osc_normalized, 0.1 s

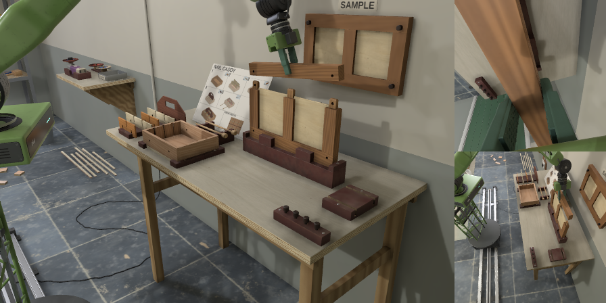R 990 59 337, 19 -30 -94, 90 44 5, 28. Base. Camera 512 -1160 609, 18 90 -39, 98 -21 -3

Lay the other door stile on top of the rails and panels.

[-0.001, 0.003, -0.049, 0.022, 0.034, 0.008, 1.00, 0.000, 0.000, 0.000]
